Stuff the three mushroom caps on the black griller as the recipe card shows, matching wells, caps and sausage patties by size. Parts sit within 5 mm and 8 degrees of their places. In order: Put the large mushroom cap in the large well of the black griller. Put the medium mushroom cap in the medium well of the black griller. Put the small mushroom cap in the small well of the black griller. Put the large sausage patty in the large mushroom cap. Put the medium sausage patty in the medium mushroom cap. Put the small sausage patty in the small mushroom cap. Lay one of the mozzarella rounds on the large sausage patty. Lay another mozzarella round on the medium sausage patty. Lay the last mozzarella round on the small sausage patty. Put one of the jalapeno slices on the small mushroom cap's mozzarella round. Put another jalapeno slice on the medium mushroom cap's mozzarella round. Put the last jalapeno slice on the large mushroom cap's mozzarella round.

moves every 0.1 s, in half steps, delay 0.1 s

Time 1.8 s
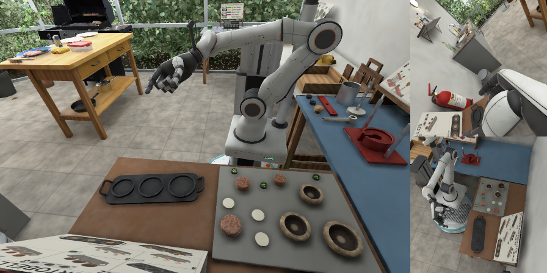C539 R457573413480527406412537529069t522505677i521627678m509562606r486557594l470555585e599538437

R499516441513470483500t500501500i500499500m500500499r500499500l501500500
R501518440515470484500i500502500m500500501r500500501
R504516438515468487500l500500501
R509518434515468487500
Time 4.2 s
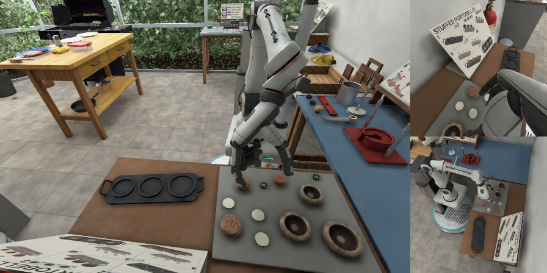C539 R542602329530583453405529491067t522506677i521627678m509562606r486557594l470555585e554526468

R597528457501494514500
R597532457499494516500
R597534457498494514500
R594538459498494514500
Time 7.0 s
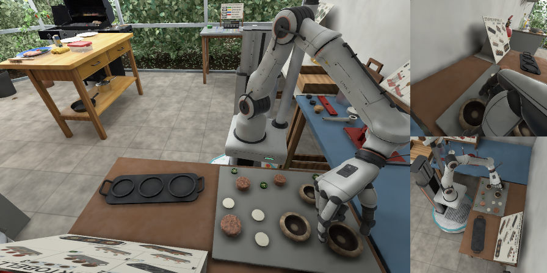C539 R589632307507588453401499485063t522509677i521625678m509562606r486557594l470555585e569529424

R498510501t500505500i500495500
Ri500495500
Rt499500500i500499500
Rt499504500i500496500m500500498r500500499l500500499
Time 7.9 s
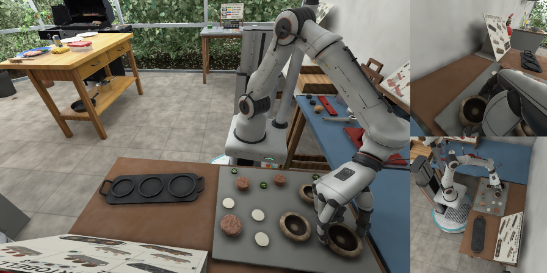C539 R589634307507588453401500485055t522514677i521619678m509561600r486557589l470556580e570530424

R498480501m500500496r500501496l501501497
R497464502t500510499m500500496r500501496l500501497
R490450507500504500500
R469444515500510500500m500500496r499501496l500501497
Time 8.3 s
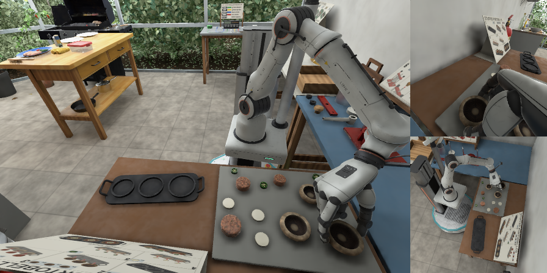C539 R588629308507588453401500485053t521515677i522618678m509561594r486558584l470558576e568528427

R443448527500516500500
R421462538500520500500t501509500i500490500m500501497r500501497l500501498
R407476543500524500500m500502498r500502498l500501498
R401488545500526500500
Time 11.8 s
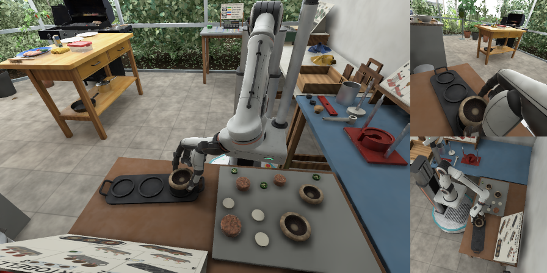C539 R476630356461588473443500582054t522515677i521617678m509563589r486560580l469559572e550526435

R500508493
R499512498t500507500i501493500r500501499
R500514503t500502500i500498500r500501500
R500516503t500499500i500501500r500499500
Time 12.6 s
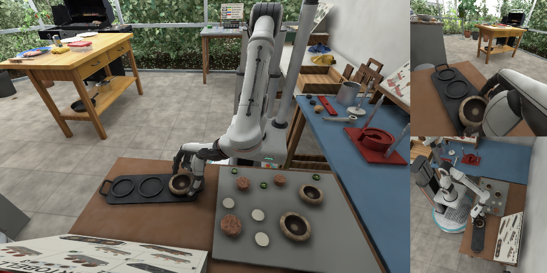C539 R476635355461588473443500582058t521512677i521620678m509563589r486560580l469559572e549526431

Rt500496500m500499508r500499505
Ri500502500m500499508l500499506
R501498502m500500509r500498509l502496506
R501492502m500500508l501498508
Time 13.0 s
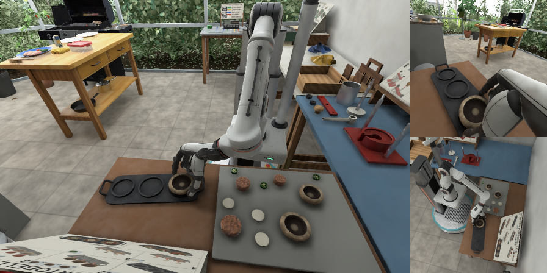C539 R476635355461588473443500582063t521509677i521624678m509562598r486558586l469557578e549526432

R501482502m500500507r500499506
R503468500499496498500l500501504
R508454497499494498500r499500503l501500502
R526446488500492500500
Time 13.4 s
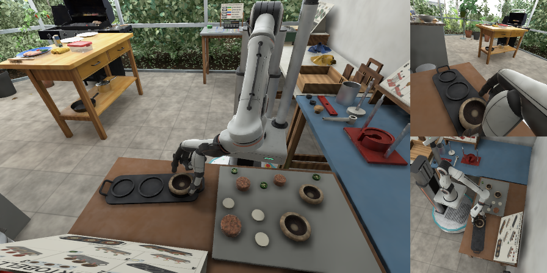C539 R477628355462588471441501581063t521508677i521624678m509562605r486557592l470556584e550525436

R548446478500488500500t500502500l500499501
R569458469500484500500
R582472463500480500500t500506500i501496500m500500498r500500498l500500498
R588484458500476500500t500501500i501498500m500500501r500500501l501500500
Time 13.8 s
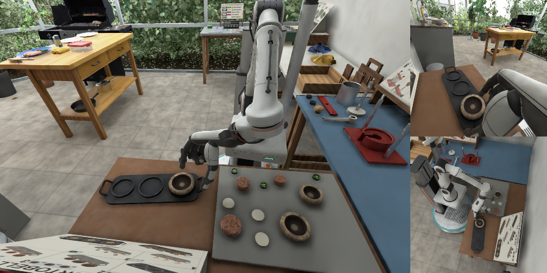C539 R492619348465588467432500573060t522511677i521623678m509562605r486557593l469555584e553525442

R590494457500476500500t500503500m500499500r501500500l501500500
R593500457499474498500t500498500i500501500m500500501r500500501
R594500456499472498500
R593500457499472498500
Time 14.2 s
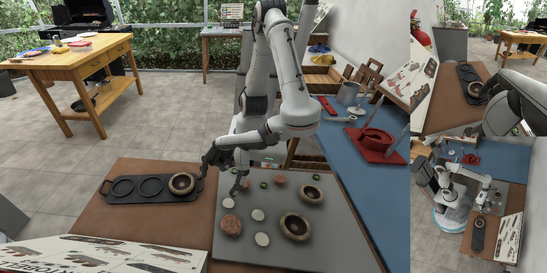C539 R512618339471588462419499559059t522511677i522622678m509562605r486557593l470555584e555525442

R594502456499472498500
R591502456499472496500
R591502456499472496500
R594504456499474498500
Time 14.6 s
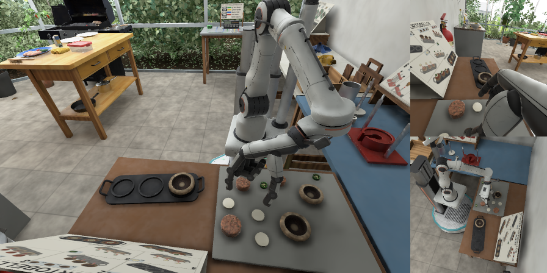C539 R533618329479588457409499542060t521511677i522622678m509562605r486557593l470555584e557525439

R593508457499476498500
R588514458500478497500
R581518461498480497500
R565522467498484497500
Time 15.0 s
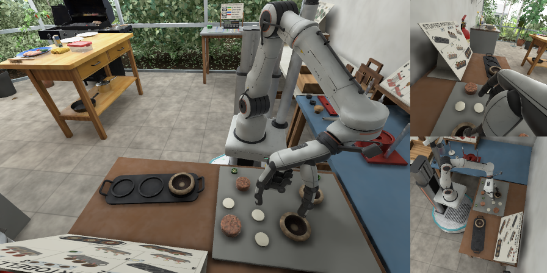C539 R553621319486588454404499527060t521511677i522622678m509562605r486557593l470555584e561526432

R548526478499488498500
R529528486500490497500
R512524496
R501512502
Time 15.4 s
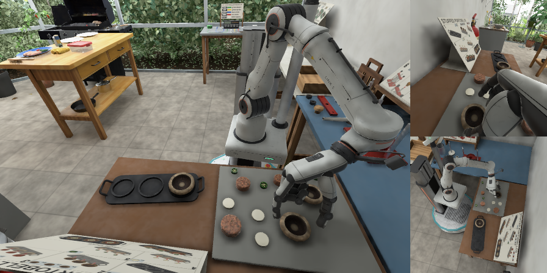C539 R561626316489588453402500521060t521511677i522622678m509562605r486557593l470555584e564528428

R498502501499498498500
R498498501
hold
R498502501
R497514502
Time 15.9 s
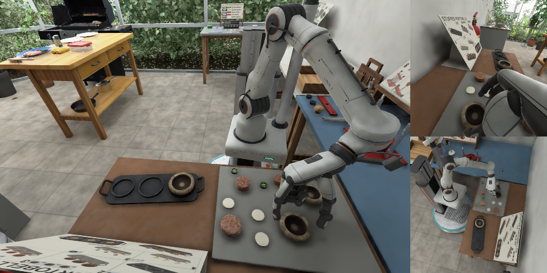C539 R561627316490588453402500521060t521511677i522622678m509562605r486557593l470555584e563527428

R497526502t500503500i500499500
R497528502t500505500i500497500
R497524502
R498516501t500504500i500497500
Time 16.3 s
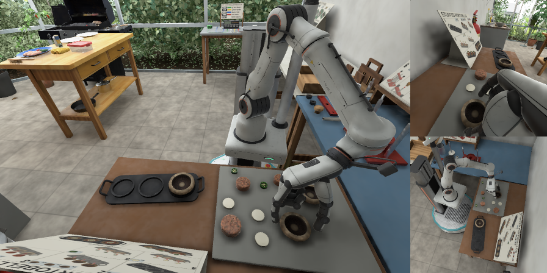C539 R561632316490588453402500521056t522514677i522620678m509562605r486557593l470555584e564528426

R498508501t500504500i500497500
R500502503i500496500
Rt500504500
Rt500501500i500499500
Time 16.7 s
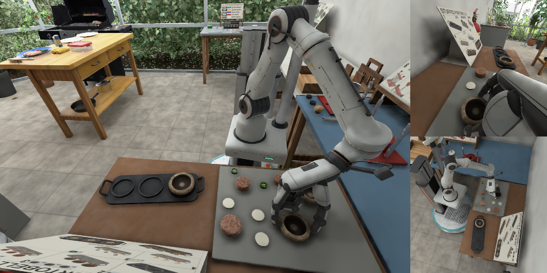C539 R561634316490588453402500521051t522517677i522617678m509562605r486557593l470555584e565528425

Rt500504500i500496500m500500498r500501498l500500499
Rt500508499i500492499m500499495r500500496l501500496
Rt499509499i500491499r500500496l501501496
R497498502t500511499i501490499m500500495r500500496l501501496
Ri501489499m500500495r500500496l501501496
Rt501511499r500501496
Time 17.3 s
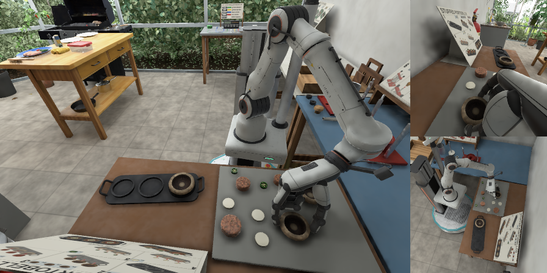C539 R561634316490588453402500521048t521519676i522615678m509562599r486557588l470556580e565528425

Rt500511499m500500496r500501496l500501497
Rm500500496r500501496l500501497
hold
R498494501m500501496r500501496l500501497
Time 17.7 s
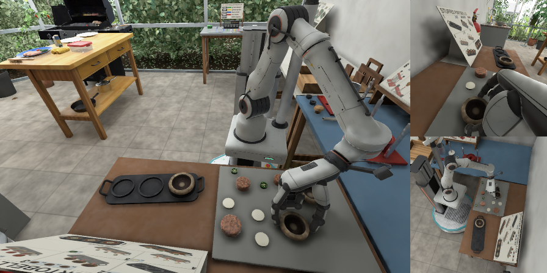C539 R561634316490588453402500521047t521520676i522614678m509562593r486558583l470558575e565528425

R498488501
R497474502500502500500
R494460505500504500500m500502498r499502499l500501499
R477450509500508500500
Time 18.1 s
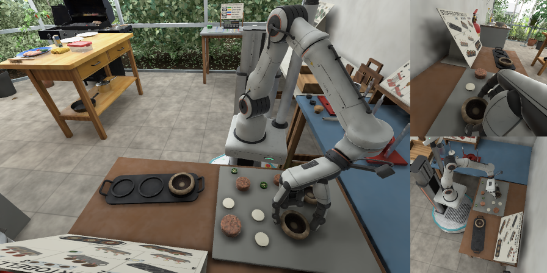C539 R560630316490588453402500522047t521520676i522614678m509563590r486558580l469558573e564528428

R453448517500512500500
R429454525500514500500
R412470532500518500500
R404484535500522500500
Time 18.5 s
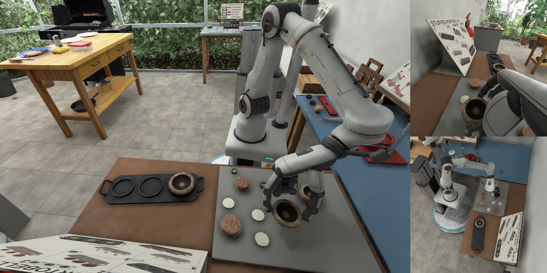C539 R548620320486588454405501530048t521520676i522614678m509564589r486560580l469559572e559526434

R400492536500522503500
R398496537500524503500
R400498536500526503500
R401500535501526502500
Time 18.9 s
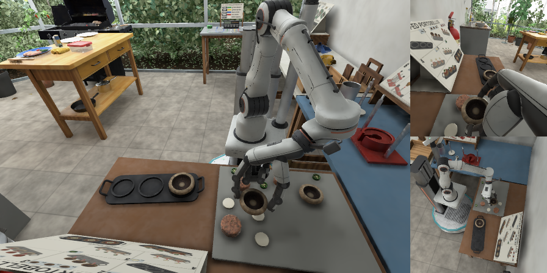C539 R526619328479588457411501546048t521520676i522614678m509564589r486560580l469559572e556525439

R400500536501526502500t502509500r500501499
R398500537501528502500
R400500536501528504500
R401500535501528504500
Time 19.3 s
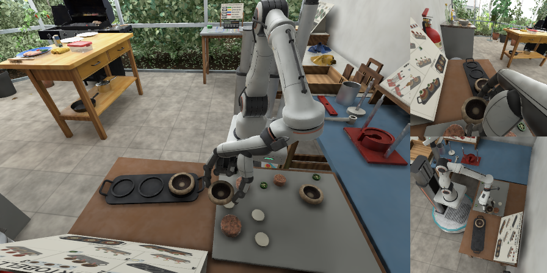C539 R504619336472588462421501562048t522520677i522614678m509564589r486561579l469559572e553525438

R400500536501526502500
R399500534501526502500
R399502534500526503500
R399506534500524503500
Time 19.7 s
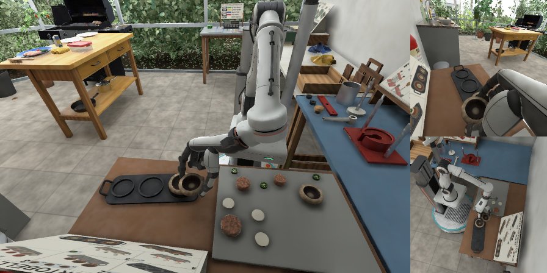C539 R481619343465588469435501576048t522520677i522614678m509564589r486561579l469559572e550526434

R400506536501522504500
R401512535502522503500
R407520533501520502500t499509499
R423528526500516503500
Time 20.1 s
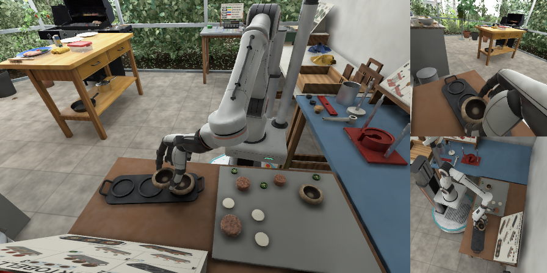C539 R459621351460588475448501585048t523520677i522614678m509564589r486561579l469559572e544528427

R445534520500512503500
R465536513500508503500
R486532505
R498522501
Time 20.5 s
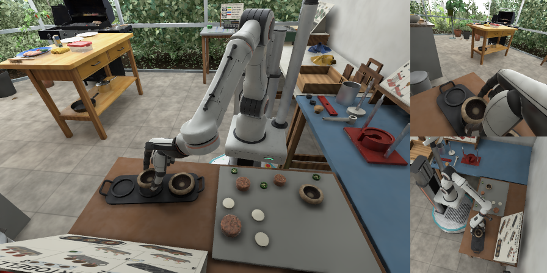C539 R448629355458588478455501589047t521520677i522614678m509564589r486561579l469559572e539530422

hold
hold
hold
hold
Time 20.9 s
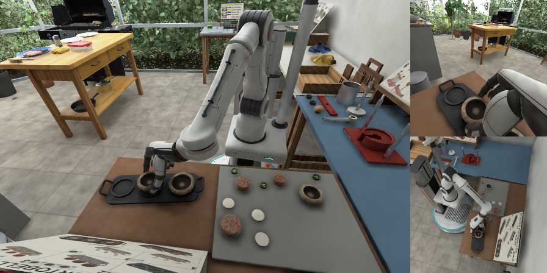C539 R448631354457588478455500589047t521520677i522614678m509564589r486561579l469559572e539530422

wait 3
R503508500501502502500
R503516500t500507499i500493500
R503518500t500502500i500498500
R501514502t500499500i500501500
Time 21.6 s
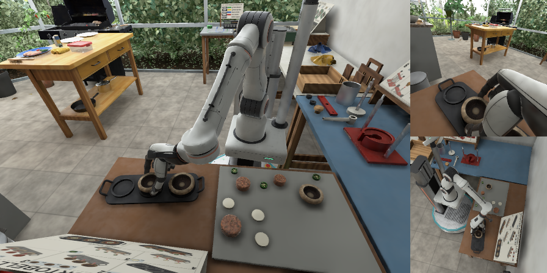C539 R448633354456588479455499590048t521520677i521615678m509564589r486561579l469559572e538531420

R501510502t500499500i500501500
R501504502t500498500i500502500
R501500502t500498500i500502500
Rt500494500i500504500m500499503r500499502l500499502
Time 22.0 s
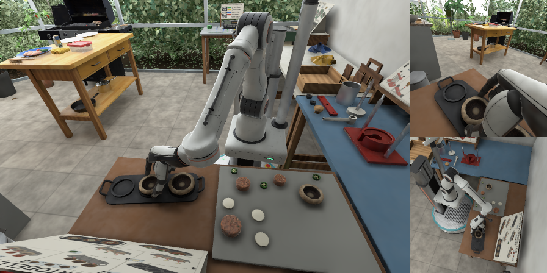C539 R449635354456587479455500590052t521518677i521617678m509564589r486561579l469559572e538531419

Rt500496500m500499508r500496504
Ri500502500m500499508r500497509l501497507
Ri500499500m500500509r500499506l501499504
R498492501m500499508r500500504l501498507
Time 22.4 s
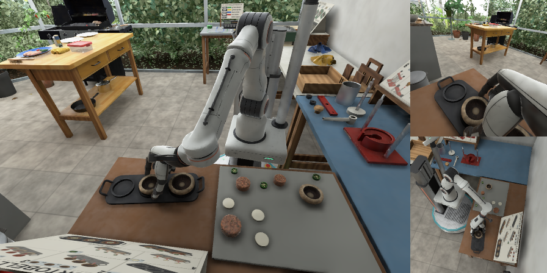C539 R449635354457588479455500590056t521514677i521620678m509563598r486557587l469557578e538531419

R500482503m500499507r500500503l501499506
R504466502500498500500
R508454501500494500500m500500502r500500503
R524444500500490500500r500500503l501500501
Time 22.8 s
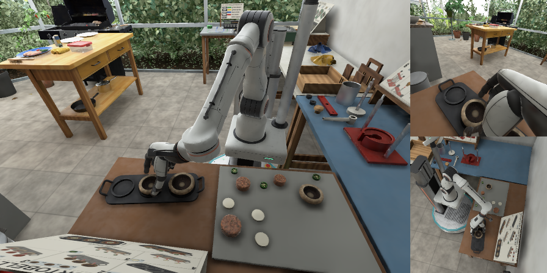C539 R449629354457588478453500588056t521514677i521619678m509562605r486557590l470556584e540530423

R543440498500488500500t500502500i500498500r500500504
R568446495500486500500t500503500i500496500r500500502
R589460493500482500500t500502500i500498500r500500501
R600476492500480500500
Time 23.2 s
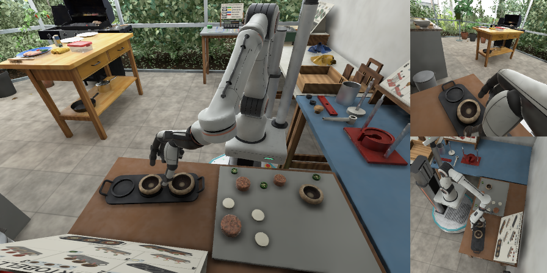C539 R463617353460587473444500583052t521516677i521616678m509562605r486557593l470556584e548526434

R601490493502478499500i500501500
R601498493500476497500
R601500493500474497500
R601500493500474497500
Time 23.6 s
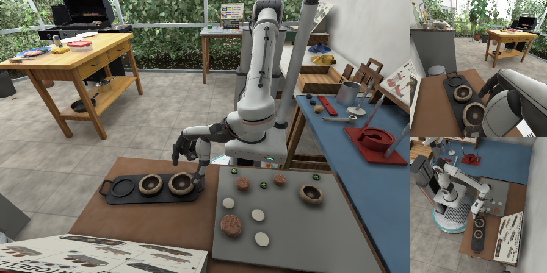C539 R486616351465587467430499572052t521516677i521617678m509562605r486557593l470556584e553524446

R601500493500474497500
R600500492500474497500
R600502492500472497500
R600502492500472497500
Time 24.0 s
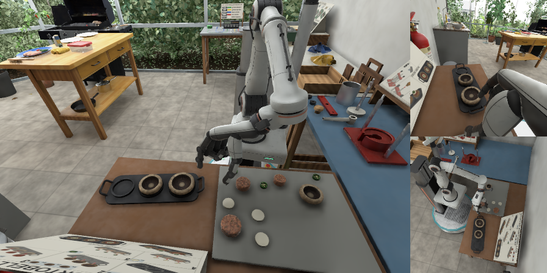C539 R509616349471588461418498557052t521516677i521617678m509562605r486557593l470556584e554525455

R600500492500472497500
R600500492500472497500
R600500492499472496500
R599502490499472496500
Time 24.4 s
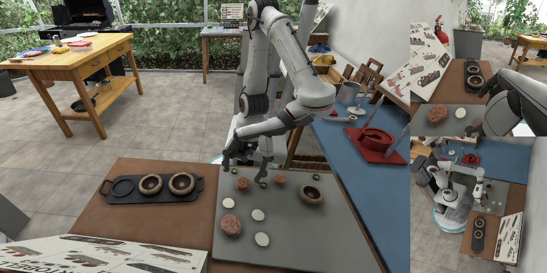C539 R532616347480587456408498539052t521516677i521617678m509562605r486557593l470556584e551525459

R601502489500474497500
R602502490500474497500
R602502490500474497500
R599506490500476497500
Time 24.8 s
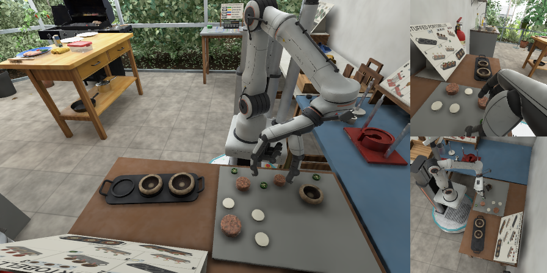C539 R554616345488587453402498521052t521516677i521617678m509562605r486557593l470556584e550525457

R601512489500476497500
R596516489499478496500
R586522492501482494500
R569528492502486496500
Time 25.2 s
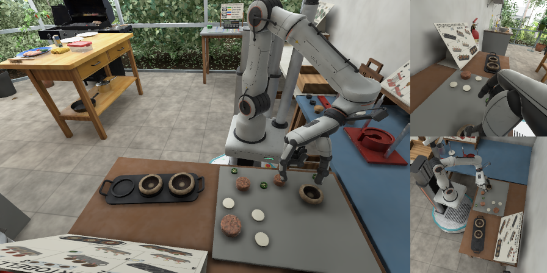C539 R576620343495588452400499507052t521516677i521617678m509562605r486557593l470556584e554524450

R550532494500488497500
R528532497
R510526500500494497500
R501514502
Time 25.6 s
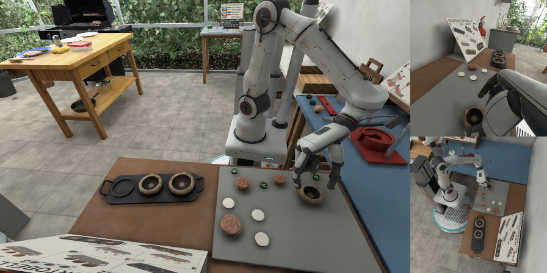C539 R583626342499588452400499501052t521516677i521617678m509562605r486557593l470556584e557525446

hold
hold
hold
hold
hold
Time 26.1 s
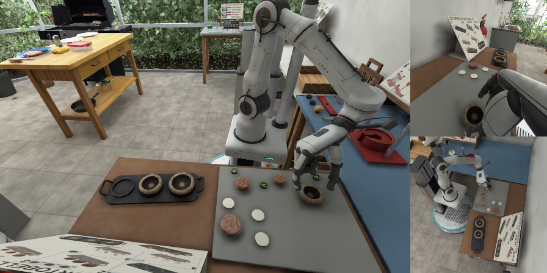C539 R583627342500588452400500500052t521516677i521617678m509562605r486557593l470556584e557525446

R497500500
hold
R497498500
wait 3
R498514501
R500528503t500502500i500497500
